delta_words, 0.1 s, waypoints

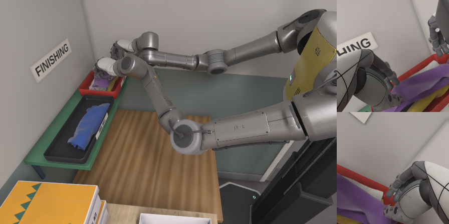R -244 470 921, -40 89 23, -79 -46 40, 17, tips 16 34 134, 25 67 135, 6 68 135, -11 68 131. L -265 471 768, -34 86 39, 82 47 -32, 17, tips 16 -34 135, 25 -67 135, 7 -67 136, -11 -68 131. Base. Camera 885, 3 66 75, 100 -4 0

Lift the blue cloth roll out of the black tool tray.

R right 3 near 1 tipright 1 open 1t500501500i500501500m500500500r500500500 L right 4 up 1 near 1 tipright 1 open 1t501499500i500500500m500500500r500500500 B501500500
